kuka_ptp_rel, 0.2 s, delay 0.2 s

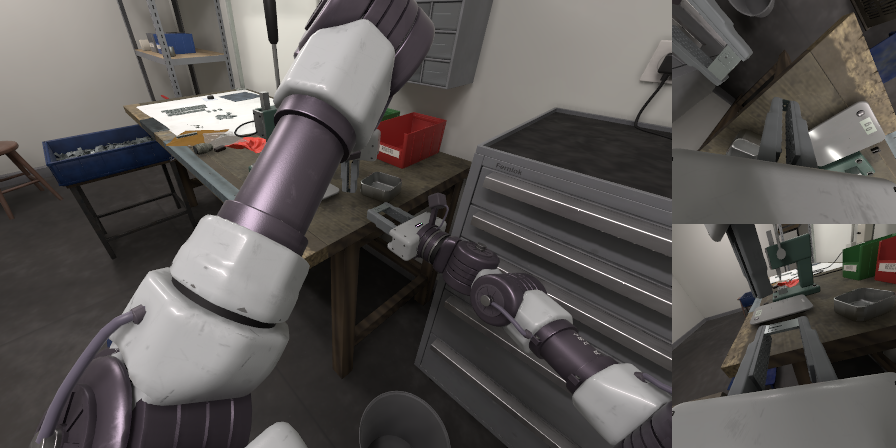R joints 74 -16 -87 55 -2 15 -108, 535 417 92, 7 100 0, 100 -7 0, 36. L joints 130 9 117 72 70 48 -136, 514 481 116, 0 0 -100, -55 83 0, 7. Torso joints 462. Camera 113 69 440, 54 61 -58, 75 -66 0

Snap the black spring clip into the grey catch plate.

R: PTP_REL {A1 -0.04, A2 -0.04, A3 -0.03, A4 -0.06, A5 0.02, A6 0.02, A7 -0.04}
R: GRIP(1.4)
L: PTP_REL {A1 -0.45, A2 -3.48, A3 0.10, A4 1.98, A5 1.29, A6 -1.35, A7 -10.08}
L: GRIP(0.0)
